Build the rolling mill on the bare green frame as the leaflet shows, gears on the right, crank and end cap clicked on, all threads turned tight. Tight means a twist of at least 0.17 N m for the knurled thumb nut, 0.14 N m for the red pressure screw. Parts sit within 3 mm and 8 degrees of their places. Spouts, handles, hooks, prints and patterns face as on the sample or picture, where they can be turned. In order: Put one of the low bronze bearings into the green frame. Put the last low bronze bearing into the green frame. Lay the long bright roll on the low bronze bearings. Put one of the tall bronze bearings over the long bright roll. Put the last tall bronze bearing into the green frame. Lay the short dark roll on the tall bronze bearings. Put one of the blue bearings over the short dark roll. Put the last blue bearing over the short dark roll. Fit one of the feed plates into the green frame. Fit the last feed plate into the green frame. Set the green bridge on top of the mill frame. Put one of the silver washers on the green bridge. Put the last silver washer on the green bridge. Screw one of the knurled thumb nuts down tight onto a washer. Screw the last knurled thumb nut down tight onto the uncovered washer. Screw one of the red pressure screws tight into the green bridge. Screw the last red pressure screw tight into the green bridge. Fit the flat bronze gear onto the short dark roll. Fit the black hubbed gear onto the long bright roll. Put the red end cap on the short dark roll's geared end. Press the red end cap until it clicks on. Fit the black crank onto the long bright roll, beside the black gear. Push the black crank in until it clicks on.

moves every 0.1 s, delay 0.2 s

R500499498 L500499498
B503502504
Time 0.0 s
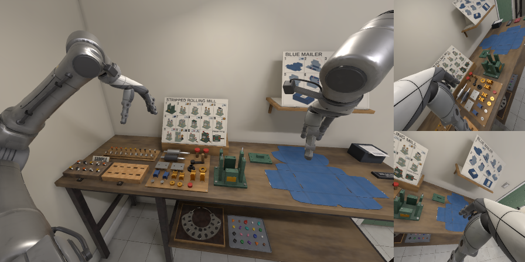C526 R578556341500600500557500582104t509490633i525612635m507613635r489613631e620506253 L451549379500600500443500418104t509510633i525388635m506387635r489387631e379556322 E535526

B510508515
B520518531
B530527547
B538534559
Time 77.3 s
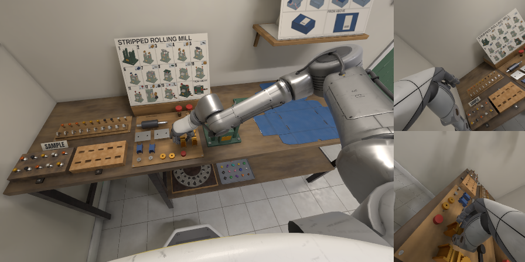C551 R487643350498599517401500485018t516535633i526569635m506569634r489543568e591554340 L360541305500600500516500401104t509510633i525388635m506387635r489387631e348548214 E491551

Rt502524491r500500497
Rt502524491i498487496r500501497
R501495499t502524491r500501497
R501487499t502524491r500501497
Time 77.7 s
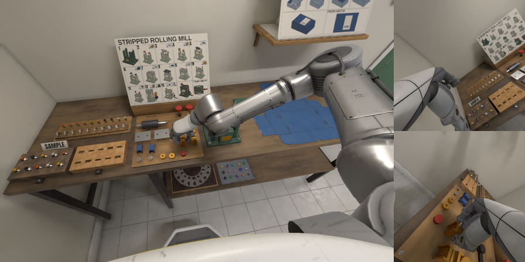C551 R487643350498599517401500485017t516535633i526569635m506569634r489544564e591554340 L360541305500600500516500401104t509510633i525388635m506387635r489387631e348548214 E491551

R501474499t502524491m500488496r500501498
R501460499t501524491
R501448499t501524491r500502499
R504442499t501524491e499443494
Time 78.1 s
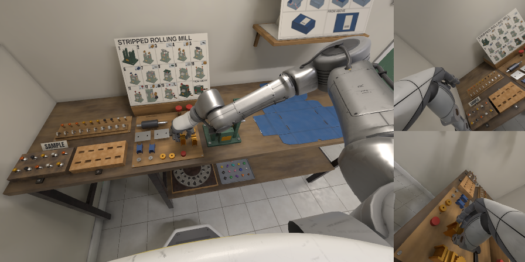C551 R487637350498599517401500485017t516535633i526569635m506569635r489545561e591550340 L360541305500600500516500401104t509510633i525388635m506387635r489387631e348548214 E491551

R511443501t501524491e503437488
R523447506t501524491e508436481
R534454510t501524491e515439475
R545463514t501524491e522452472
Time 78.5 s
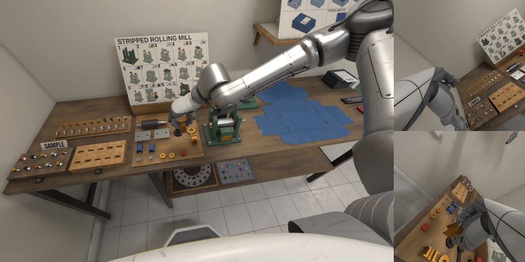C551 R490614351497598517401500485017t516535633i526569635m507569635r489547560e593528337 L360540305500600500516500401104t509510633i525388635m506387635r489387631e348547214 E491551

R550472515500499500500t501524491
R553478516t501524491
R555483516t501524491
R557485517t501524491m500488495
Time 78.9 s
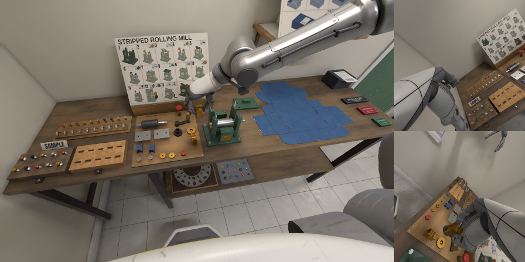C551 R507600357496598518401499484017t516535633i526569635m507569635r489547560e603509326 L360541305500600500516500401104t509510633i525388635m506387635r489387631e348547215 E491551

R557487517t501524491e533510476
R557490517499499499500t501524491e528510478
R552499516t501524491i498488496e522511483
R544516513t501524491e515514491
